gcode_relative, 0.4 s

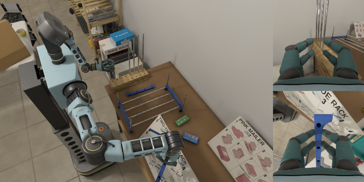R 350 -612 329, 0 0 -100, 60 -80 0, 12, tips 18 -14 131, 19 14 131, -19 13 131, -19 -14 130. L 403 257 156, 92 -38 6, -38 -92 4, 24, tips 19 20 131, 19 -20 131, -19 -20 131, -19 20 131. Base. Camera 96 -802 1273, 26 53 -81, 89 -45 -1

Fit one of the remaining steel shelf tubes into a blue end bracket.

T1 G91 G1 X0.0 Y-0.4 Z-0.2 A0.0 B0.0 C0.0 S0.3
T2 G91 G1 X37.5 Y-43.6 Z-22.6 A2.1 B1.2 C4.8 S24.2
